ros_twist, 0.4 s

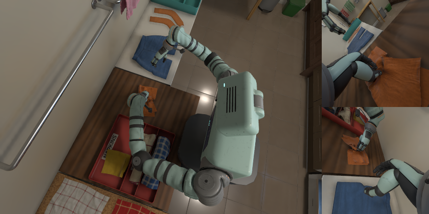R 453 -355 127, 0 0 -100, 64 77 0, 48, tips 13 9 104, 18 70 105, 3 70 105. L 467 -142 14, 0 1 -100, 0 100 1, 0, tips 17 -37 102, 16 -49 104, 3 -40 104. Base. Camera 315 278 1024, 4 -38 -92, -95 -31 8

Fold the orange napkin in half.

right_twist: {linear: {x: 0.000, y: 0.000, z: 0.000}, angular: {x: 0.00, y: 0.00, z: 0.00}}
right_gripper: {position: 0.048}
right_thumb: {thumb_x: 0.000, thumb_y: 0.000, thumb_z: 0.000}
right_index: {index_x: 0.000, index_y: 0.000, index_z: 0.000}
right_middle: {middle_x: 0.000, middle_y: 0.000, middle_z: 0.000}
left_twist: {linear: {x: -0.001, y: 0.004, z: 0.042}, angular: {x: -0.01, y: 0.00, z: -0.02}}
left_gripper: {position: 0.000}
left_thumb: {thumb_x: 0.000, thumb_y: 0.000, thumb_z: 0.000}
left_index: {index_x: 0.001, index_y: 0.004, index_z: 0.000}
left_middle: {middle_x: 0.000, middle_y: 0.000, middle_z: 0.000}
cmd_vel: {linear: {x: 0.000, y: 0.000}, angular: {z: 0.000}}
